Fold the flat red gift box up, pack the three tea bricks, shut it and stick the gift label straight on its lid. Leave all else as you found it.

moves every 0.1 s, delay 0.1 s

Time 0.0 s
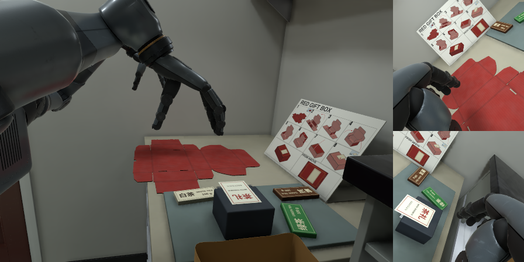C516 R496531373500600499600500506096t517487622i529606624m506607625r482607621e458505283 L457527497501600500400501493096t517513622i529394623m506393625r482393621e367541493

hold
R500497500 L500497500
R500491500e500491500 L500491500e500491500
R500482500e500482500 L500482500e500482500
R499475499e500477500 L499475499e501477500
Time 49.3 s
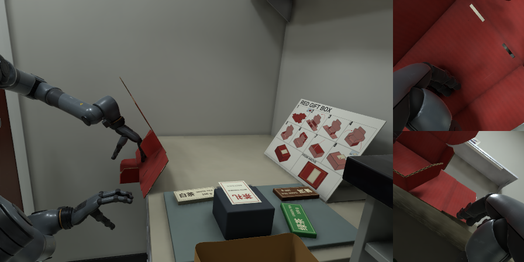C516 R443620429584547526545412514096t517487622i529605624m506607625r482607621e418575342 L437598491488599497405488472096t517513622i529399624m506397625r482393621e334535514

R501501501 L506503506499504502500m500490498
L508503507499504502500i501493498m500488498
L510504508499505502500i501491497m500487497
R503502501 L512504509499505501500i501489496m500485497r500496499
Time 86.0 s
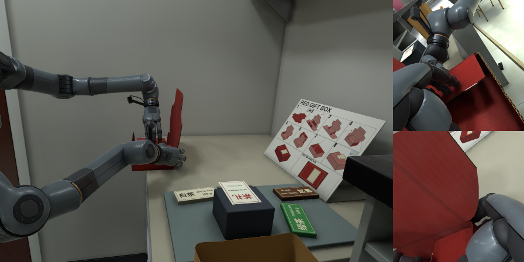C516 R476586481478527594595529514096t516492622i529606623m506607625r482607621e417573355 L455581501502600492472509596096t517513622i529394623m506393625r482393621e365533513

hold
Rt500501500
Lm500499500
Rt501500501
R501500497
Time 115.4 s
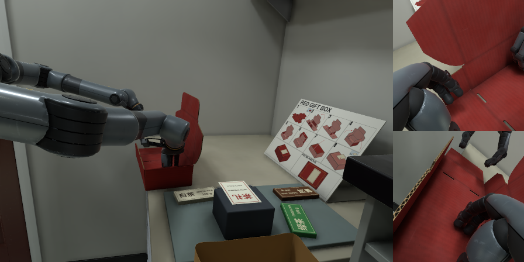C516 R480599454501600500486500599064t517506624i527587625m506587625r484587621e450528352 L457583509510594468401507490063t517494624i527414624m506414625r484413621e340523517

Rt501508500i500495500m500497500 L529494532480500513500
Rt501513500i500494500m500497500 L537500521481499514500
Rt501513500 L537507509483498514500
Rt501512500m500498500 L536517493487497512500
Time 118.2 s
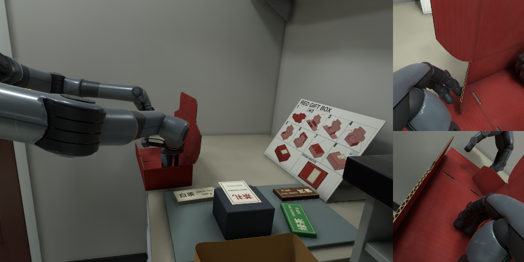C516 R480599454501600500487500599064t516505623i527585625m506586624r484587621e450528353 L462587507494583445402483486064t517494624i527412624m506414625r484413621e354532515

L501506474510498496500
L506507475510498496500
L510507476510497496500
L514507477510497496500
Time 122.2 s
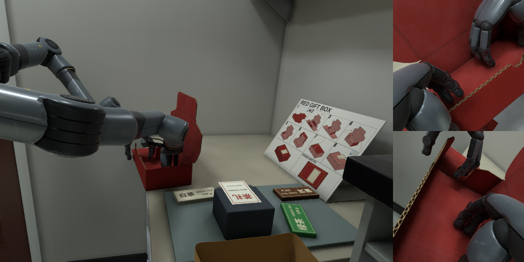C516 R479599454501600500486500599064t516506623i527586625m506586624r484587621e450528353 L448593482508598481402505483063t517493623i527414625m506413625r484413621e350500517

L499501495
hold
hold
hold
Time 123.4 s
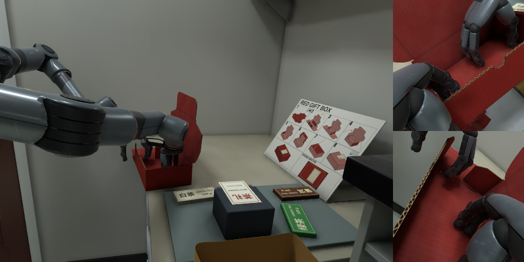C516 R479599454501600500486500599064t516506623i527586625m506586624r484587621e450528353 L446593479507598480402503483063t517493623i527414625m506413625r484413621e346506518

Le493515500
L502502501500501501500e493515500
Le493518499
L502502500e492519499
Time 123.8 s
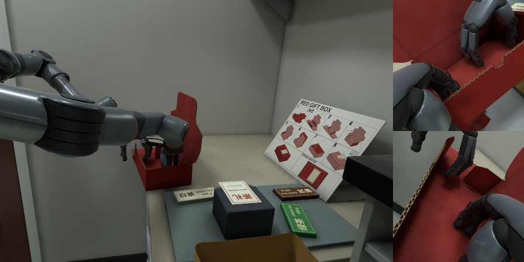C516 R479599454501600500486500599064t516506623i527586625m506586624r484587621e450528353 L446593479506598480401503484063t517493623i527414625m506413625r484413621e342512518

Le492520498
Le491523497
L503501501e490525496
Le490531494
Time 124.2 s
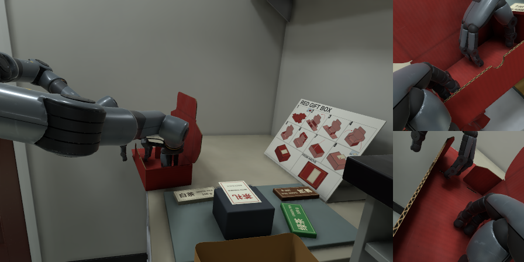C516 R479599454501600500486500599064t516506623i527586625m506586624r484587621e450528353 L446593479506598480401503483063t517493623i527414625m506413625r484413621e338524517

L503502500e490534492
L503502500500500500500t500501500i500499500m500499500r500499500e491534490
L505493511501501499500t500507500i501493500m500493500r499493500e494517494
L508481525501501497500t500512500i501488500m500488500r499488500
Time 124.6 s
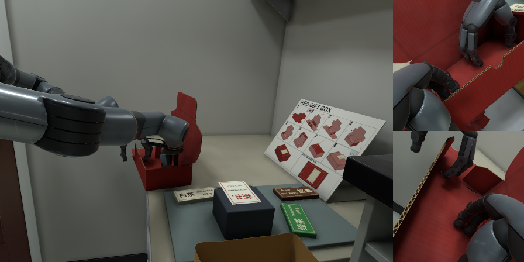C516 R479599454501600500486500599064t516506623i527586625m506586624r484587621e450528353 L446592479507598480401503483064t517493623i527413625m506413625r484413621e334534514

L501478530502503493500t500516499i502484499m500484500r499484500
L487485527504505488500t500514498i501487498m500486499r499490500e470459501
L477491521505507484500r499493500e464458496
L474496517505508483500m500496500r500496500e460479489
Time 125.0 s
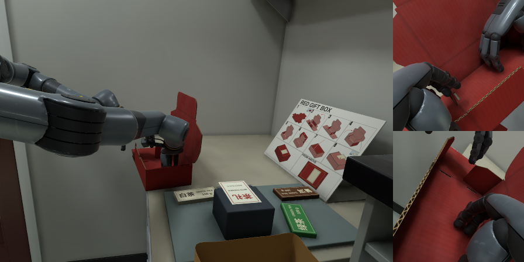C516 R479599454501600500486500599064t516506623i527586625m506586624r484587621e450528353 L443583492523596484403521491096t517511622i529395624m506394624r482396621e323521514

L474501515505508483500e456505482
L473507518505506482500
L469520519505502480500
L466534520505499478500
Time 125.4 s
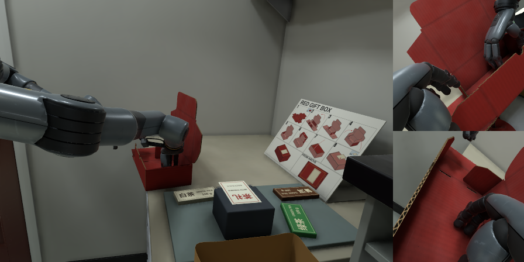C516 R479599454501600500486500599064t516506623i527586625m506586624r484587621e450528353 L433584499543589488410544501096t517513622i529394623m506393625r482393621e309524509

L466541519505498476500
L469543516505498476500
L479546512504498478500
L491549509502498479500
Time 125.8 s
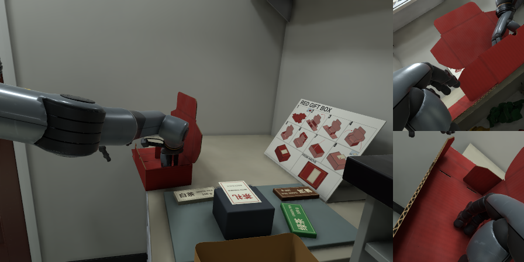C516 R479599454501600500486500599064t516506623i527586625m506586624r484587621e450528353 L419599508572570495431572503096t517513622i529394623m506393625r482393621e294547488

L505552505501499481500
L512549501500500484500
L511530500500500491500
L505511500
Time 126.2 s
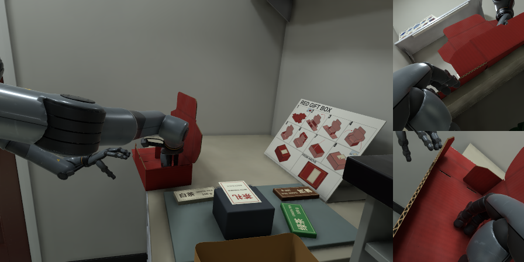C516 R479599454501600500486500599064t516506623i527586625m506586624r484587621e450528353 L421619509588548496452588502096t517513622i529394623m506393625r482394621e305566480

R502513497
L501501500499500501500
hold
L502502501
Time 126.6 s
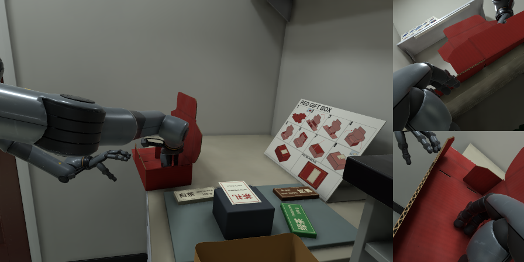C516 R479599454501600500486500599064t516506623i527586625m506586624r484587621e450528353 L421619509588547496453588502096t517513622i529394623m506393625r482393621e307568479

hold
hold
hold
hold
hold
hold
L502501501500500500500
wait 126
L501499500500499502500t500498501i500501501m500501500
L495487494499495508500t500487502i499511501m500506500r501506500
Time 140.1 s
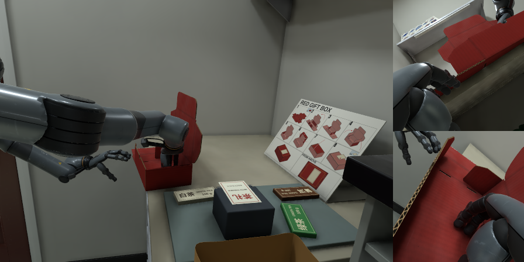C516 R479599454501600500486500599064t516506623i527586625m506586624r484587621e450528353 L422619509588547496453588502096t517513622i529394623m506393625r482393621e307568480

L489473488498491514500t500482502i498516501m500512500r501511500
L491467486497491518500m500512500r501511499
L497470487496493519500t500491500i500504500m500512500r501510499
L503474489494495519500i500504500m500510500r501510500
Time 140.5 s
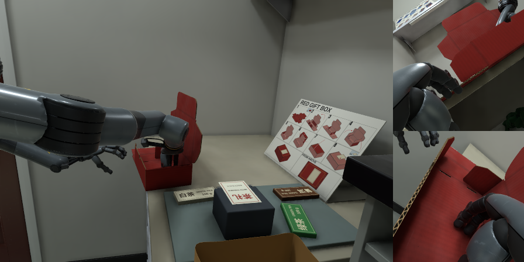C516 R479599454501600500486500599064t516506623i527586625m506587624r484587621e450528353 L417609505576565504435576493072t517496624i528410625m506405625r483405621e291559472

L505477491493497520500t500493500i499506500m500501500
L506478491493497520500t500499500i500502500m500501500r500502500
L507479491492497520500t500497500i500501500m500502500r500501500
L512483493491496518500t500502500
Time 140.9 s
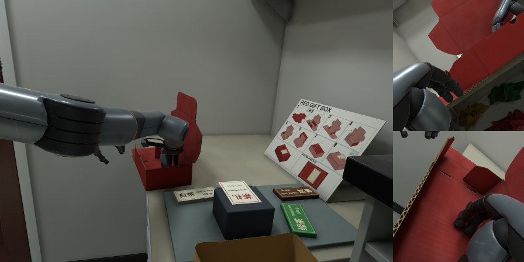C516 R479599454501600500486500599064t516506623i527586625m506586624r484587621e450528353 L417600501557582502419556485062t517491624i527414625m506410625r484413621e288553476

L517488497491496517500t500502500
L519490499491496517500
L520491500492496516500e528491536
L523495504495498511500
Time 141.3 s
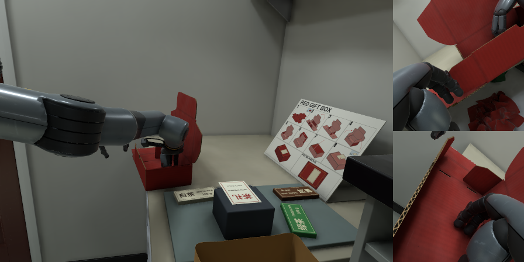C516 R479599454501600500486500599064t516506623i527586625m506586624r484587621e450528353 L422594498533594493408531474063t517492624i527413625m506413625r484413621e295547490

L527499508497500505500
L528502509498502503500
L529503507498502503500
L529503503498502503500
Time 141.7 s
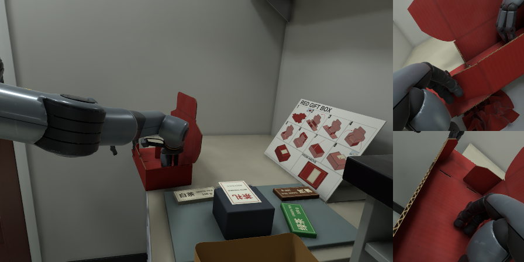C516 R479599454501600500486500599064t516506623i527586625m506586624r484587621e450528353 L433593500522597487406518472063t517493624i527414625m506413625r484413621e311546502

L529503497497502503500
L527503491497502503500
L524503485498502504500
L519502480499502504500
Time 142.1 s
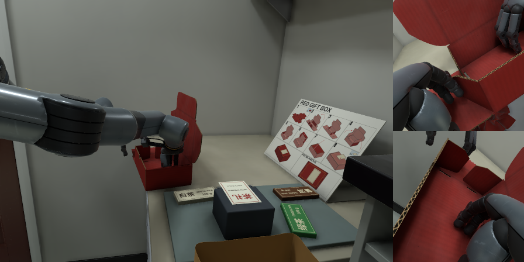C516 R479599454501600500486500599064t516506623i527586625m506586624r484587621e450528353 L444593497517597483404512475062t517493624i527414625m506413625r484413621e324549506

L515502477499502504500i500498500
L509501475499502504500
L503500474499501504500
L497500474498500504500
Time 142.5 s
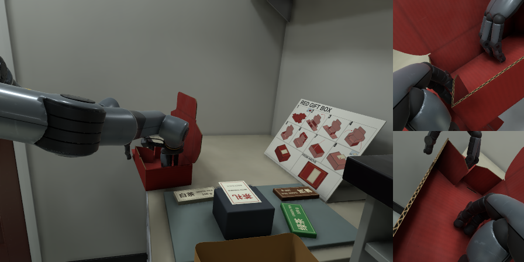C516 R479599454501600500486500599064t516506623i527586625m506586624r484587621e450528353 L448594487512598482403507477063t517493624i527413625m506413625r484413621e330551506

L494500477499500503500
L496500486499500502500
Li500501500
hold
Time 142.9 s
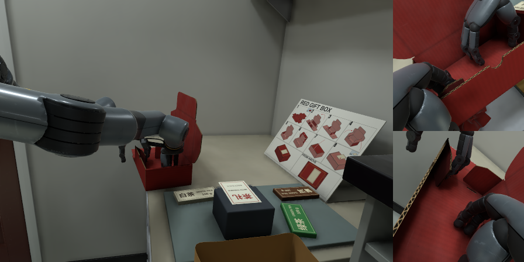C516 R479599454501600500486500599064t516506623i527586625m506586624r484587621e450528353 L445593478508598480403503477064t517493624i527412625m506413625r484413621e330553505

hold
L505489516501501499500t500507500i501494500m500494500r499494500
L505478530502503496500t500512500i501487500m500488500r499489500
L490478533504506488500t500515499i502481498m500483500r499484500
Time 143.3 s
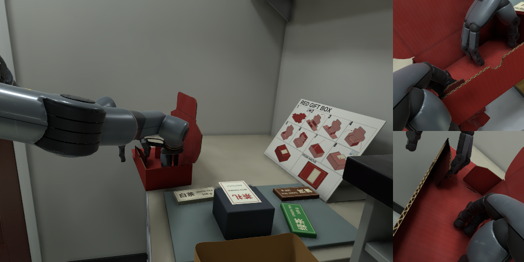C516 R479599454501600500486500599064t516506623i527586625m506586624r484587621e450528353 L446589482509598481403505478070t517496624i528409625m506410625r484410621e329549507

L471486528507509480500t500514498m500485500r499489500
L461493523508509477500i501494499r499493500
L461501522509508476500r500495500
L464518521509504476500i500501501
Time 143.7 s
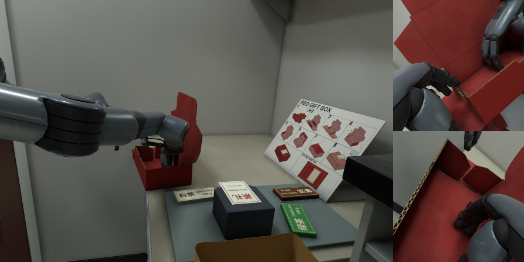C516 R479599454501600500486500599064t517506623i527586625m506586624r484587621e450528353 L434583494535593487406534491096t516512622i529392623m506393625r482396621e303541500

L464533519508499477500
L464541517507497477500
L466543516507497477500
L475546513506498478500
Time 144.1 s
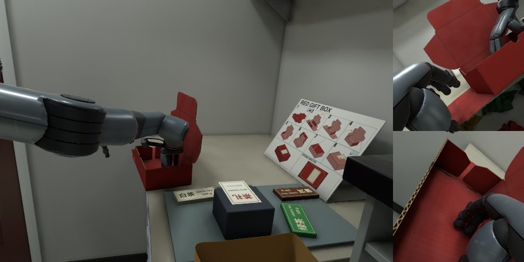C516 R479599454501600500486500599064t517506623i527586625m506586624r484587621e450528353 L422593502562579496421561496096t516513622i529394623m506393625r482393621e291544487

L487549509504498479500
L502552506502499480500
L512550503501500483500
L511532500501500490500
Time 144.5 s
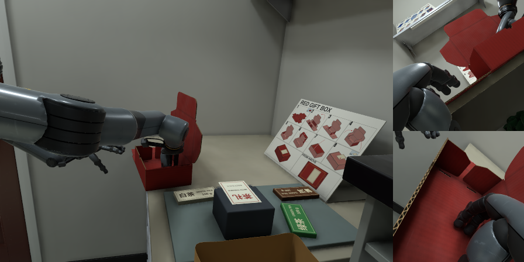C516 R479599454501600500486500599064t517506623i527586625m506586624r484587621e450528353 L415612507584555502445584498096t516513622i529394623m506393625r482393621e296556483

L505512499
L501503500
hold
L503501502
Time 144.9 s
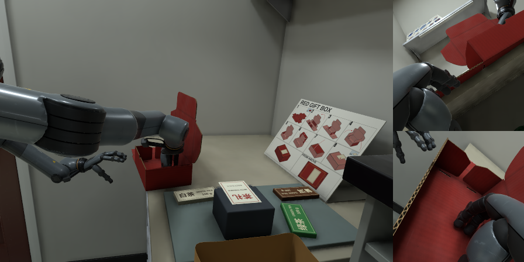C516 R479599454501600500486500599064t517506623i527586625m506586624r484587621e450528353 L418620506588547502453588499096t516513622i529394623m506393625r482393621e303563482

L512500505
L520500508
L524501510
L523500510
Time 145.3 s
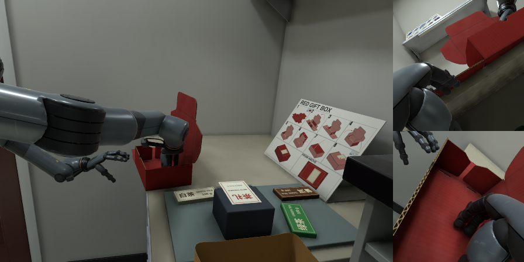C516 R479599454501600500486500599064t517506623i527586625m506586624r484587621e450528353 L422619508588547502453588499096t516513622i529394623m506393625r482393621e306564483

L515496506
L506492503
L502490501
L502489501
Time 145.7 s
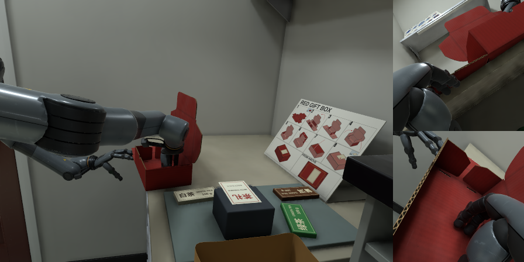C516 R479599454501600500486500599064t517506623i527586625m506586624r484587621e450528353 L428618510588547502453588498096t516513622i529394623m506393625r482393621e309565485

L501490501m500499499
L502489503500501501500
L503486510500502502500
L504484518500503503500
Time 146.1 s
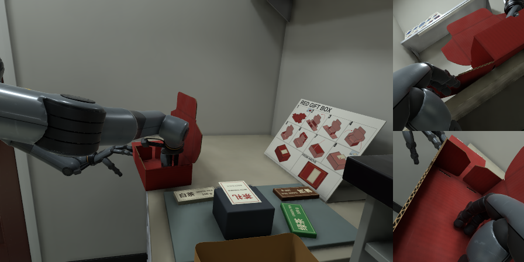C516 R479599454501600500486500599064t517506623i527586625m506586624r484587621e450528353 L428612511588548502452588499096t516513622i529394623m506394625r482393621e307563486

L505481516498504504500
L506478510497505505500m500497499
L506476503496506507500
L507474498495507508500m500499500e497468522
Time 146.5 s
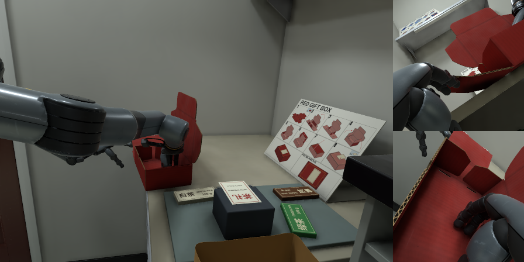C516 R479599454501600500486500599064t517506623i527586625m506586624r484587621e450528353 L429604516585552496448585500096t516513622i529395624m506393624r482393621e306556493

L508474494494508509500m500501501
L508476490493509510500
L509477488494507511500i500497499
L509477486495506512500
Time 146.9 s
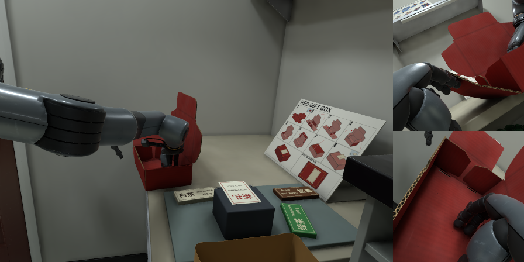C516 R479599454501600500486500599064t517506623i527586625m506586624r484587621e450528353 L431593513576562482437577500096t516513622i529396624m506392625r482393621e306541502

L508479483496503513500
L509481481498501514500i500497499
L509483479500501515500
L509484479500501516500i500498499
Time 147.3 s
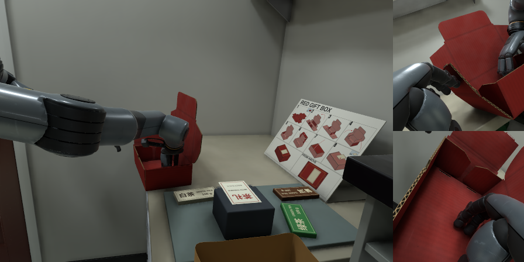C516 R479599454501600500486500599064t517506623i527586625m506586624r484587621e450528353 L433584505562575475423564500096t516513622i529394623m506393625r482393621e307528507

L510486479501500516500i500499499
L511487480502500516500i500500499
L512487484504502516500i500501500
L513488488507503515500i500504502
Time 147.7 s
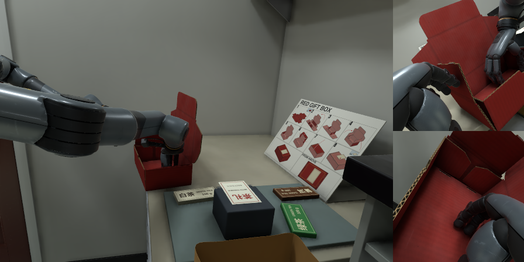C516 R479599454501600500486500599064t517506623i527586625m506586624r484587621e450528353 L435578496542587476410544502096t516513622i529394623m506393625r482393621e311516510

L513492491509504512500i499506502
L513496492508506509500i499506502
L511499497507506507500i500502500
L510499502507505505500
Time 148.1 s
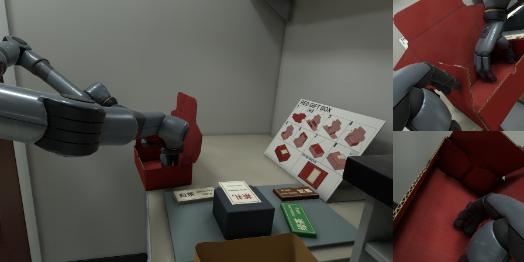C516 R479599454501600500486500599064t517506623i527586625m506586624r484587621e450528353 L439574491525596485404527511096t516513622i528400625m506393625r482393621e324499513

L508500500506505504500e507502503
L507502496505506503500i500499500e505508504
L507502495505506503500i500499500
L507503495504505503500i500499500
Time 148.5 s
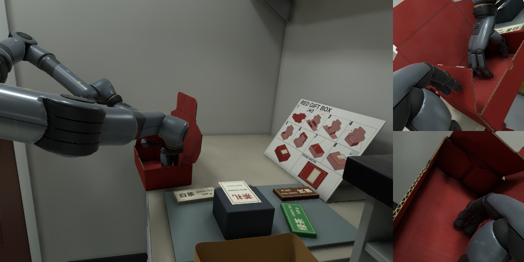C516 R479599454501600500486500599064t517506623i527586625m506586624r484587621e450528353 L442574491519598493404520521096t516513622i528403625m506393625r482393621e329498514

Li500499500
L503502499
Li500499500
hold
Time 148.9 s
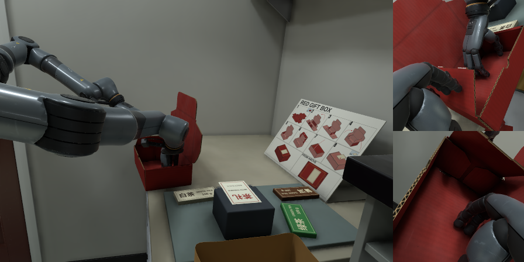C516 R479599454501600500486500599064t517506623i527586625m506586624r484587621e450528353 L443574490517598496405517525096t516513622i528404626m506393625r482393621e330500515

hold
L507505500500507502500t500495502i500503500m500505500r500505500
L512507499501514502500i500502500
L514508497501517503500t500496501i500501499
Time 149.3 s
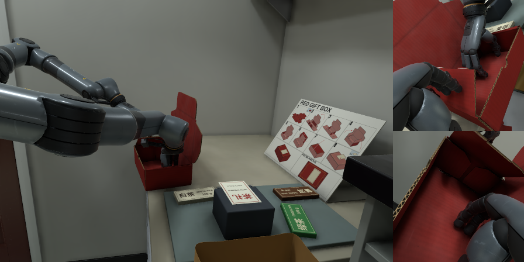C516 R479599454501600500487500599064t517506623i527586625m506586624r484587621e450528353 L444574490516599495406516531094t517511623i528405626m506395625r482396622e331501515

L513508497501517503500t500495501i500500499m500505500r500504500
L513507497501517503500t500494500i500500499r500504500
L513507498501516503500t500494500i500502499m500505500r500504500
L514507498501516502500t500496500i500503500m500505500r500504500
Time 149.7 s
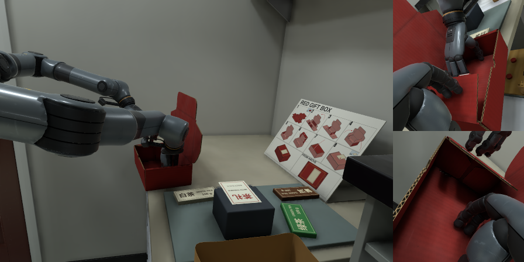C516 R479599454501600500486500599064t517506623i527586625m506586624r484587621e450528353 L448577488511599493416513553082t517503624i528408625m506401625r483401621e337513518

L514508498501516502500t500495500i500504500m500505500r500504500
L514508498501516503500t500495500i500505500m500505500r500504500
L513507499502516503500t500495500m500505500r500504500
L512509500502516502500t500495500i500504500m500505500r500504500
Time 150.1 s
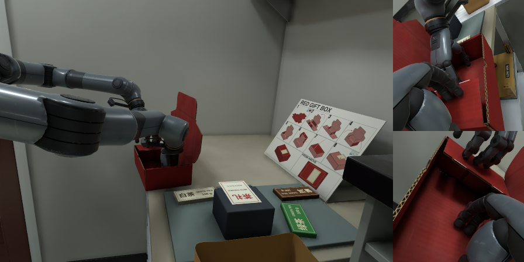C516 R479599454501600500486500599064t517506623i527586625m506586624r484587621e450528353 L453579487506600493431510572070t517498624i527414625m506408625r483405621e347524517

L511511502503515502500t500495500i500505500m500505500r500504500
L511511502503514503500i500505500m500505500r500504500
L511511503503513503500t500496500i500505500m500505500r500504500
L511512503503513503500t500496500i500505500m500505500r500504500
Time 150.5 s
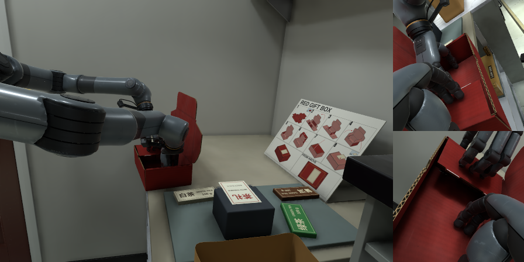C516 R479599454501600500486500599064t517506623i527586625m506586624r484587621e450528353 L457583487502600496449505586059t517493624i527419625m506415624r484410621e357530515

L511511503504513502500t500496500i500505500m500505500r500504500
L508511503503509502500t500496500i500505500m500505500r500504500
L505511503501504501500t500496500i500505500m500505500r500505500
L503512503t500496500i500501500m500504500r500505500e503501499
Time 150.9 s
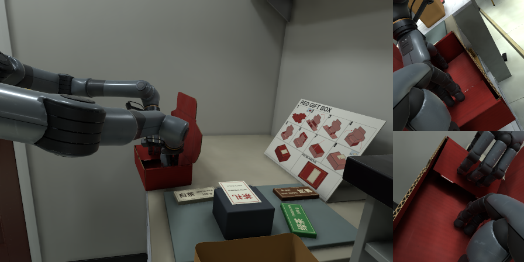C516 R479599454501600500486500599064t517506623i527587625m506586624r484587621e450528353 L460587487499600499463500593048t517487624i526425625m506421624r484416621e367533512

L502512504500501500500t500496500i500499500m500504500r500505500
L502511504t500496500m500499500r500505500
L502511503500501500500t500496500r500505500
L502511503t500496500r500505500
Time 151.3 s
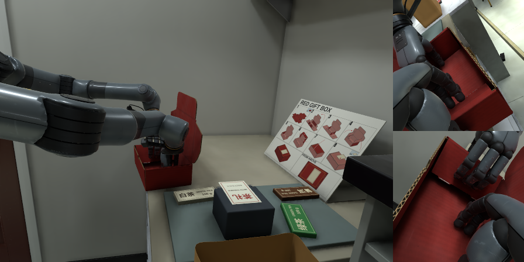C516 R479599454501600500486500599064t517506623i527587625m506586624r484587621e450528353 L460590488500600499465501594044t517483624i526424625m506423624r485421621e367534512

L501511504t500496500r500505500
L501510505t500496500r500506500
L501510505t500496500r500501500
L500510505t500496500
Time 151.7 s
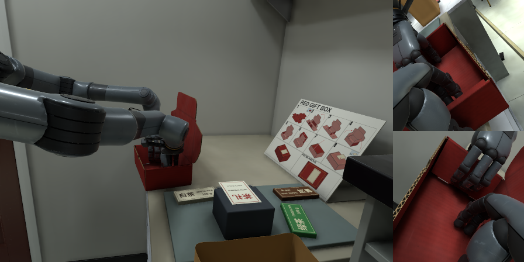C516 R479599454501600500486500599064t517506623i527587625m506586624r484587621e450528353 L460594490500600499465501594039t517478624i526423625m506422624r485427621e368536511

L500510504t500496500
L501507503t500496500
Lt500496500
Lt500496500
